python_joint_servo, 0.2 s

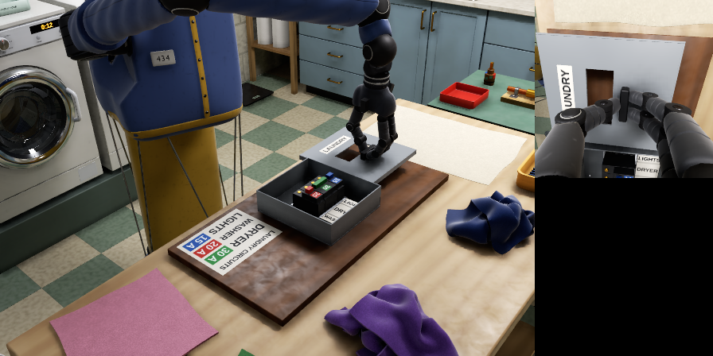R joints 114 -13 -105 83 -73 29 162, 643 336 95, -5 -2 -100, 91 41 -6, 8, tips 0 -15 176, 15 15 178, -15 15 178. Torso joints 592. Base. Camera 1712 -386 808, -79 32 -53, 41 91 -5
arm.servo_j([1.991, -0.225, -1.839, 1.447, -1.274, 0.502, 2.831])
arm.gripper.move(0.008)
arm.move_thumb(0.000, -0.015, 0.176)
arm.move_index(0.015, 0.015, 0.178)
arm.move_middle(-0.015, 0.015, 0.178)
torso.move(0.592)
base.move(0.000, 0.000, 0.000)

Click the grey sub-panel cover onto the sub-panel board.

arm.servo_j([2.051, -0.213, -1.833, 1.445, -1.281, 0.569, 2.723])
arm.gripper.move(0.000)
arm.move_thumb(0.000, 0.011, 0.162)
arm.move_index(0.015, -0.004, 0.169)
arm.move_middle(-0.015, -0.007, 0.168)
